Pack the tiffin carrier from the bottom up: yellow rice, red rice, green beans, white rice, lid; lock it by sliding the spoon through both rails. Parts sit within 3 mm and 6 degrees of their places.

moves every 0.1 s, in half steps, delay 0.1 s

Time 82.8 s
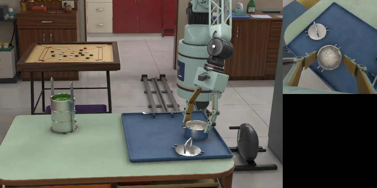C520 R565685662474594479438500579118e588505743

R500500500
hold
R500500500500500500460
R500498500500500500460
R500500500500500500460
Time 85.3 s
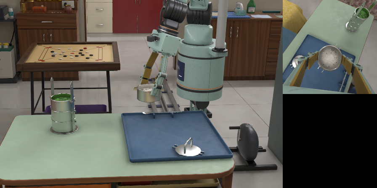C520 R510644670470594486460501592102e560484764

R395456515499514502500
R395456515499514502500
R396456516499514504500
R396458516499514504500
R395458515499514504500
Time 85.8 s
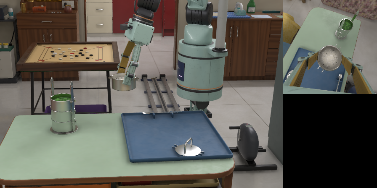C520 R480633675469595490473501596102e544483771

R395460515501514503500
R396464516501514504500
R396472516499514504500
R398478516499514504500
R396484516499514504500
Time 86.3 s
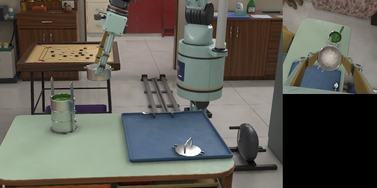C520 R453624679468595495485501599102e531487773

R401490515499512504500
R403496514499512504500
R408502513499512504500
R414504514501510504500
R432506512501508504500
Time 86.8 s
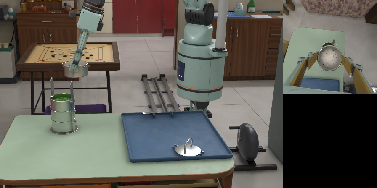C520 R428624683468595498496500600102e517496773

R455502507499506504500
R475500504
R489498502
R498498499
hold
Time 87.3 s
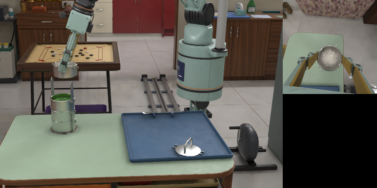C520 R421625684466594499499501600102e514498773

R500498500
R500498500
hold
hold
R499512496
R497526490
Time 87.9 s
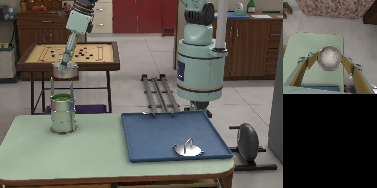C520 R421625684466594499499501600102e514499772

R491534484
R488530481
R487526478
R487528478
R493532485499500502500
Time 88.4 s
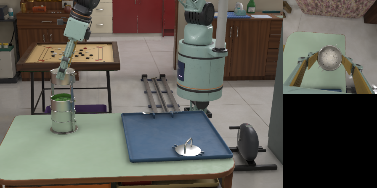C520 R419632680467594499499500600102e511506768

R498538493
R501544498
R499544502
R500536500
R502530501
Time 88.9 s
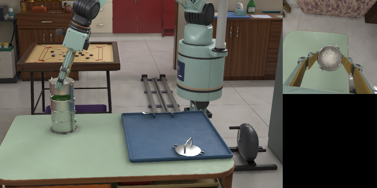C520 R418643678466594499499500600102e509512765

R502522501
R500516500
R500508500
hold
hold
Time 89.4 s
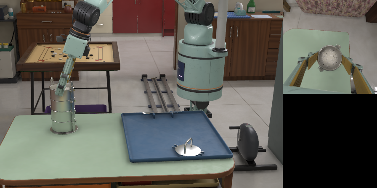C520 R418649678466594499499500600102e508515764

R500502500500500500516
hold
hold
hold
hold
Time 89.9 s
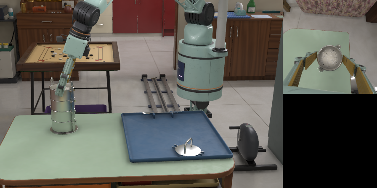C520 R418649678466594499499500600118e508515763

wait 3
R517482500
R539466499
R564454493500496500500
R579464486501492498500
R594482475503486499500
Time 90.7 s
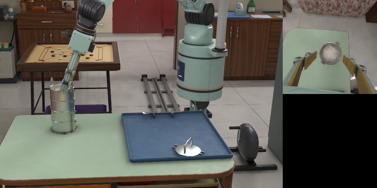C520 R427642677466594498497501600118e516506765

R601498466502480501500
R605516463502476501500
R603524461500476500500
R604524459501476498500
R606526460501476498500
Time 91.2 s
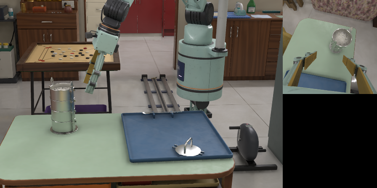C520 R450643669465593492480500598118e528500762

R605528462501476498500
R605526462500474500500
R604528459498474499500
R604526459499474497500
R603526461499474497500
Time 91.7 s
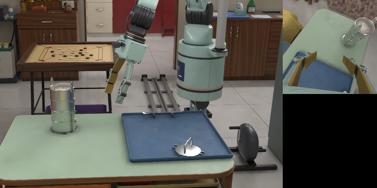C520 R481651658466593484457499590118e544499756

R603526461499476497500
R606526460499476497500
R606528460499474497500
R606528460498474499500
R603528461498474499500
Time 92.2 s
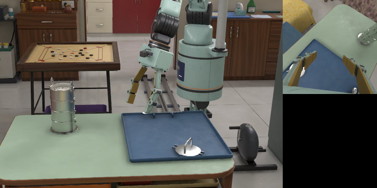C520 R508658647470593477437499578118e557501750

R603528461498474499500
R603528461499474497500
R605526462499474497500
R603528461498476499500
R599528461496476499500
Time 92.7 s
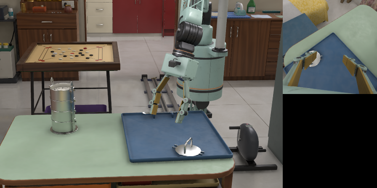C520 R535665637475592471422499562118e570505744

R591526465496478499500
R567516473499482497500
R547512483499488497500
R524508492499492497500
R512504496
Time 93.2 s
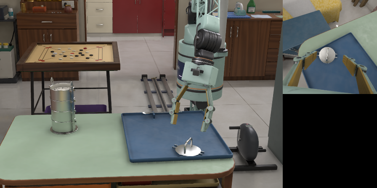C520 R552670630479592467413499550118e578509741

R503500497
hold
R502500501
hold
R500500500
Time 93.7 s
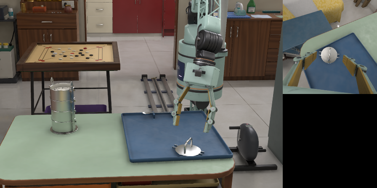C520 R554670629481592466413500549118e578509741

hold
hold
hold
R498516495500500500460
R495532490500500500460
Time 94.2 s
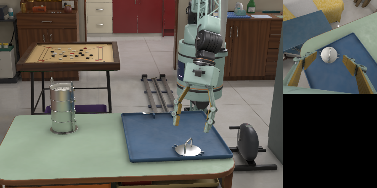C520 R554671629481592466413500549118e578510740

R493544485500500500460
R493540485498500499460
R493534485498500499460
R493528489498500499460
R498516495498500499463
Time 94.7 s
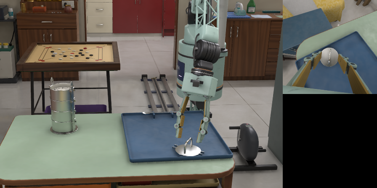C520 R552681625481592466413500549064e576518735

hold
R500498500
hold
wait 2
R500500500500500500461
hold
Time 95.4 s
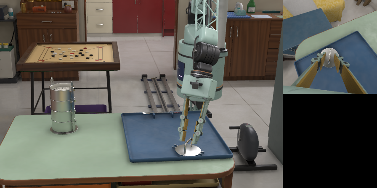C520 R552682625482592466413501549039e576518735

hold
hold
hold
hold
hold
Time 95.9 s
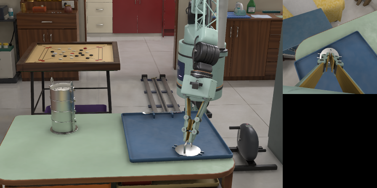C520 R552682625482592466413501549006e576519735

hold
R500496500
R500476500
R498452499
R492426505
R480416510502500501500
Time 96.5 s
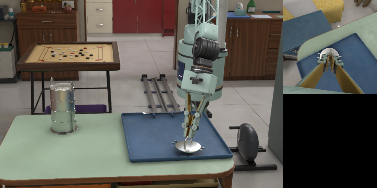C520 R551673625481592465413501549006e576513739

R460414517
R442420524
R423434530
R414440533
R406448536
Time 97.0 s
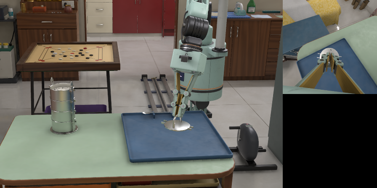C520 R536654632481592465413501548006e568499749

R407450539
R408448537
R408448537
R408450537502502501500
R408448537
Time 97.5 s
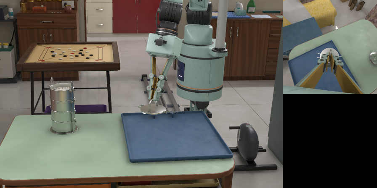C520 R512640641482592465413501549006e555490760

R408450537
R408448537
R406448536
R406448536
R408450537
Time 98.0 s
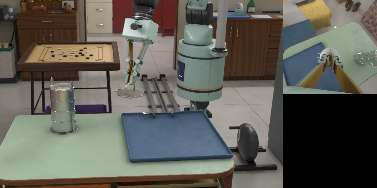C520 R490628650482592466413501549006e545485768

R408454537499502502500
R405462538
R405466538
R408476537
R408484537
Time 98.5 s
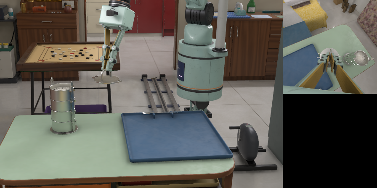C520 R464617661482592466413501549006e532481778

R409494535
R411500536500502500500
R413506535
R415510535499502502500
R416514533
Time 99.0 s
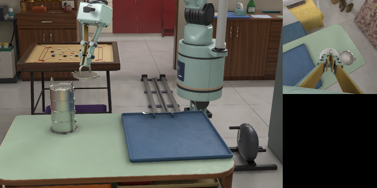C520 R441618670482592466413502550006e519485783

R416514533
R419512535
R425512532
R442508524
R459506515
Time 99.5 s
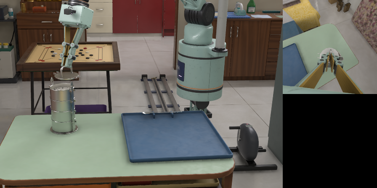C520 R421621678482592466413502550006e508491786

R478502509501502503500
R490502505
R497500503
R497500501
hold
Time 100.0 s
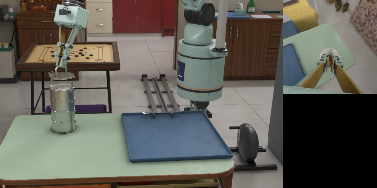C520 R418621679481592466414500551006e506492786

hold
hold
R502506501
R502514501
R502518501
R500520500500502500500
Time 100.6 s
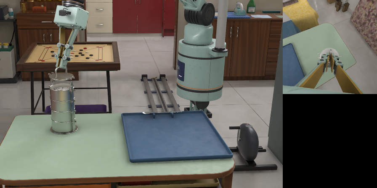C520 R418623680481592466414500551006e506492786

R500522500
R500526500
R500526500
R500524500
R500524500
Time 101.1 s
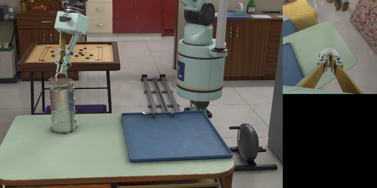C520 R418630680480592466414500551006e505495784

R500520500
R500512500
hold
hold
hold
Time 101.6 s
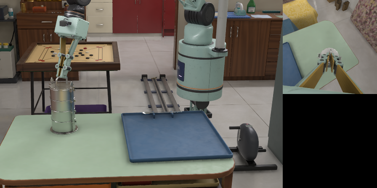C520 R418633679480592466414501551006e504496783

R502500501500500500532
hold
R500500500
hold
hold
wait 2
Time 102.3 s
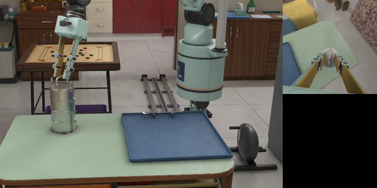C520 R418633679480592466414501551039e504496783

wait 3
R509486516
R520470533
R534454548500502500500
R544456554503504499500
R561474556505508498500
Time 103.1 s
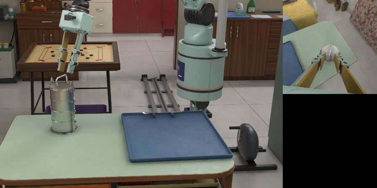C520 R424626688480592466415500552039e510486790

R574492554506514496500
R584522543509522493500
R588546532512526491500
R590562522512528491500
R589568519512528491500
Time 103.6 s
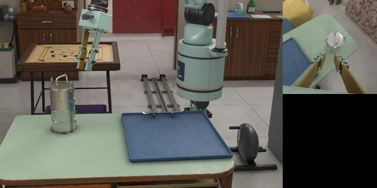C520 R445632698478594474426501568039e521477791

R587568519512528490500
R588568517510528489500
R587566519510528491500
R589566519508526490500
R589566519508526490500
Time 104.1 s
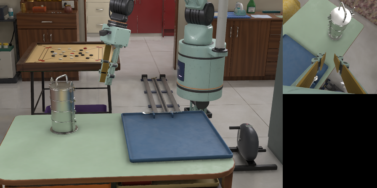C520 R468650703480597486446501584039e528480782

R589566519508528490500
R591562518505528491500
R591560518503528492500
R592556521501528496500
R594554521501528498500
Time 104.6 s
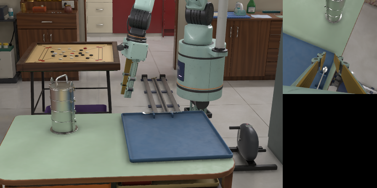C520 R491666708482598494469500595039e537485772

R591548520499526502500
R581538518501522504500
R561526514501516503500
R540518508502512501500
R519510505500508500500
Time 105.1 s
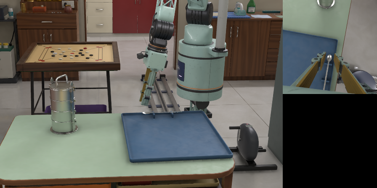C520 R509675712478597497486500599039e548487765

R511506504
hold
R502502501
hold
hold
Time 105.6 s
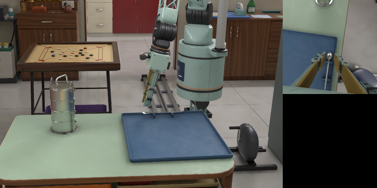C520 R511675712478597497488500599039e548487764

R500518500
R503536499
R503550499
R501548498
R500542500500500500500
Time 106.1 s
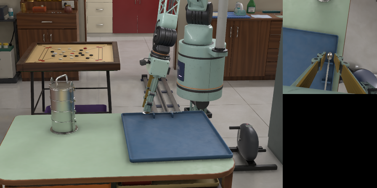C520 R511684712478597497488500599039e547494759

R501534498
R500516500
R500506500
hold
hold
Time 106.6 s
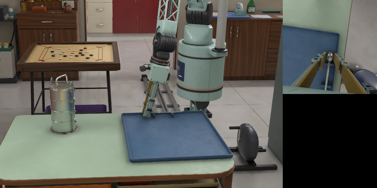C520 R511689712478597497488500599038e546497757

R500500500500500500461
hold
hold
hold
hold
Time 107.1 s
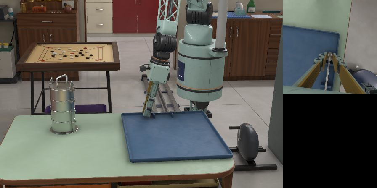C520 R511689712478597497488500599025e546497757

hold
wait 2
R500474500
R500448500
R499420496500494500500
R494416487500488500500
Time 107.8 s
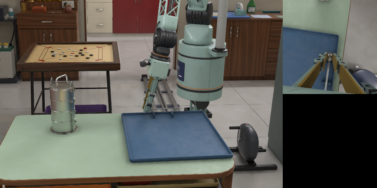C520 R511681712477597497487501599025e547493759

R491426478503476499500
R486448467503468499500
R483470460502464501500
R483482460500462500500
R483486460498460499500
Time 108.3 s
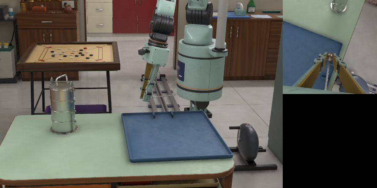C520 R508666703479598492460499591025e548484768

R485486460498460499500
R485484460498462499500
R485484460497462501500
R485486460498462499500
R484486462498462499500
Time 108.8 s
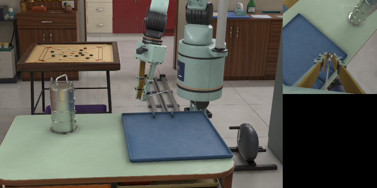C520 R504663693484598486430499572025e545484769

R485484460498462499500
R485484460498462499500
R485484459498460499500
R485486460498460499500
R485484460496462499500
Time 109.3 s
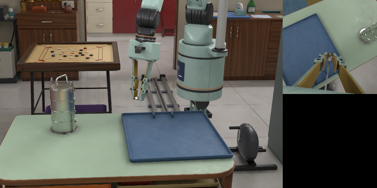C520 R500659684489598482411499546025e541486769

R484484462496462499500
R485486460498462499500
R486486461498462499500
R485486460498462499500
R485484460497462501500
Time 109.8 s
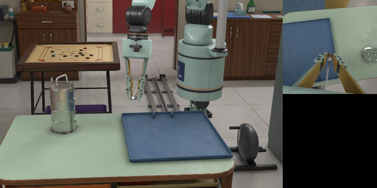C520 R496655673498598479400500510025e536490767

R485484460498462499500
R485486460498462499500
R483486460496462499500
R485486460496462499500
R486484461498462499500
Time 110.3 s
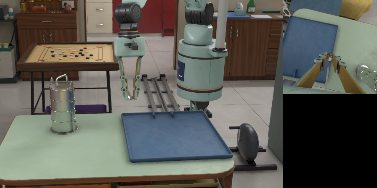C520 R492651663506598479403500475025e531497763

R485486460498462499500
R485486460498462499500
R485488460498462499500
R485486460497462501500
R484486462497462501500
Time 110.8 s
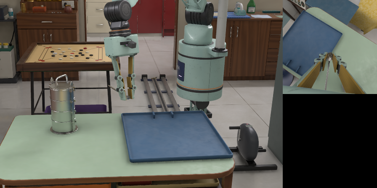C520 R488647652513598483418500443025e526507758

R484486462498462499500
R485486460498462499500
R485486460498462499500
R481488465498464499500
R460492488498472499500
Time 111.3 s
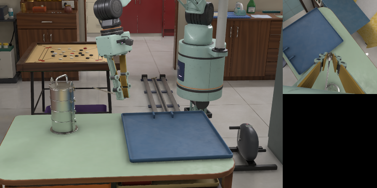C520 R484642643518598488443500418025e522521751

R438496512498482499500
R435496526
R448500526
R465502521
R476500515
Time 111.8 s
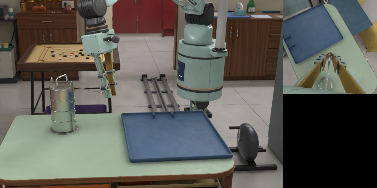C520 R470642647520597488449500414025e513525753

R484500509
R492500505
R497500503
R497500501
hold
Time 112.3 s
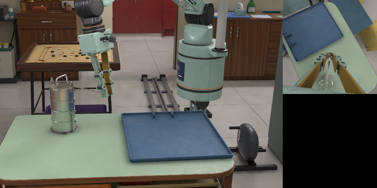C520 R468642649519597489449500414025e512525754

hold
hold
hold
R497500501
R494500504500498500500
R490498505
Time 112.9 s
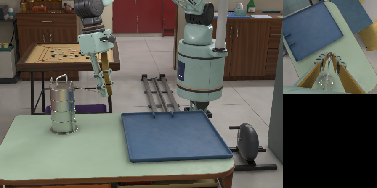C520 R467642649519598489450500414025e512525754

R490500505
R492500505
R492500505
hold
hold
